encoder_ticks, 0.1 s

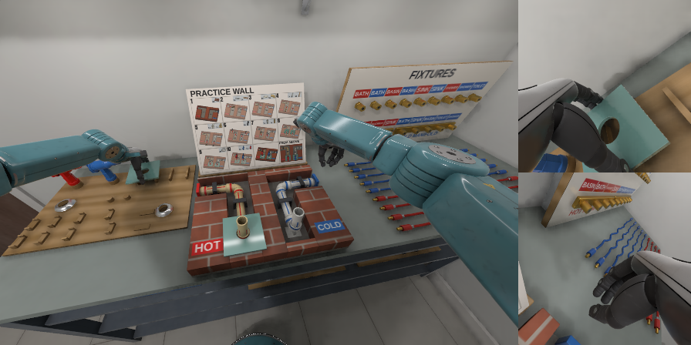R joints 89 15 -84 52 45 -102 107, 646 -251 98, -1 -3 -100, 28 -96 2, 11, tips 16 34 124, 24 60 125, 7 60 125. L joints 96 49 -112 61 71 -39 48, 658 453 47, 2 1 -100, -94 -34 -2, 96, tips 15 15 122, 22 -108 123, 4 -108 125. Torso joints 297. Base. Head 0 43. Camera 155 0 508, 73 0 -68, 0 -100 0
3062,2220,1097,2636,2559,892,3261,11,16,34,124,24,60,125,7,60,125,3146,2602,775,2738,2861,1600,2599,96,15,15,122,22,-108,123,4,-108,125,297,0,0,2048,2047,2538

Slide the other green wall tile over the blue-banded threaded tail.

3063,2222,1097,2639,2560,890,3262,11,16,34,124,24,60,126,7,60,125,3191,2610,751,2760,2881,1579,2593,93,14,3,125,21,-100,126,4,-104,126,296,0,0,2048,2047,2538
